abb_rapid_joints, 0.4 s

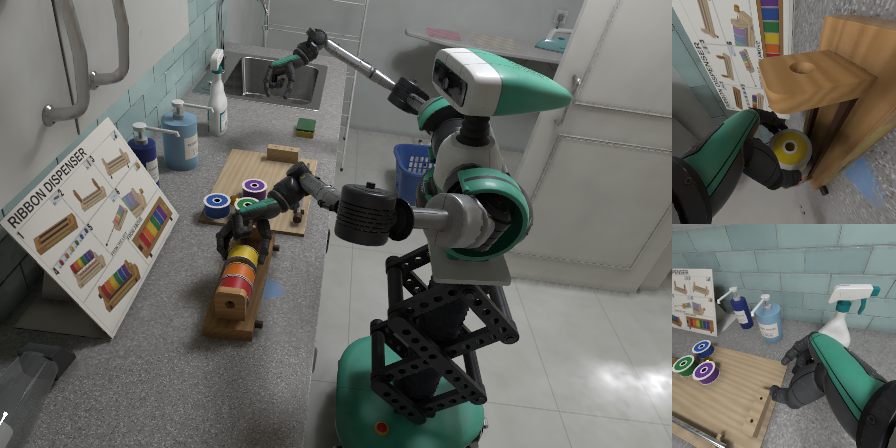R joints 67 73 -36 75 110 -74 10, 553 -413 1114, -1 64 -77, 100 1 0, 22, tips 15 21 125, 15 73 125, 6 43 74, -10 40 66, -21 39 60. L joints 117 33 -119 110 47 -103 56, 524 230 999, 0 82 -58, -100 0 0, 63, tips 16 -8 125, 24 -86 125, 7 -85 125, -10 -43 56, -22 -42 51. Torso joints 249. Base. Camera 366 1059 1725, -3 -81 -59, -99 -5 13
T_ROB_R: MoveAbsJ [67.4,72.6,-35.9,74.7,110.4,-74.0,10.3], vmax, fine, tool0;
T_ROB_R: g_MoveTo 22.4;
T_ROB_R: Set_thumb [15.3,20.6,124.7];
T_ROB_R: Set_index [15.1,72.7,125.2];
T_ROB_R: Set_middle [6.1,43.2,74.1];
T_ROB_R: Set_ring [-9.7,40.1,65.8];
T_ROB_R: Set_little [-21.0,39.1,59.8];
T_ROB_L: MoveAbsJ [116.6,33.2,-119.1,110.4,46.8,-102.7,56.4], vmax, fine, tool0;
T_ROB_L: g_MoveTo 62.6;
T_ROB_L: Set_thumb [15.6,-8.0,124.6];
T_ROB_L: Set_index [24.1,-86.2,125.3];
T_ROB_L: Set_middle [6.7,-85.0,124.7];
T_ROB_L: Set_ring [-9.8,-42.6,56.0];
T_ROB_L: Set_little [-21.9,-41.8,50.6];
Set_torso [249.3];
Set_base [0.0,0.0,0.0];

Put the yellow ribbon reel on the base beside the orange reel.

T_ROB_R: Set_thumb [15.0,20.0,124.3];
T_ROB_R: Set_index [15.4,72.4,125.2];
T_ROB_R: Set_middle [6.1,43.3,74.3];
T_ROB_R: Set_ring [-9.7,40.2,65.9];
T_ROB_R: Set_little [-20.7,39.0,59.8];
T_ROB_L: MoveAbsJ [115.8,33.2,-120.1,110.1,45.7,-103.0,57.1], vmax, fine, tool0;
T_ROB_L: g_MoveTo 47.5;
T_ROB_L: Set_thumb [16.5,-31.9,121.6];
T_ROB_L: Set_index [23.1,-73.2,124.3];
T_ROB_L: Set_middle [5.7,-75.0,123.8];
T_ROB_L: Set_ring [-9.9,-42.8,55.9];
T_ROB_L: Set_little [-21.4,-41.3,50.9];
Set_base [0.0,0.1,0.0];
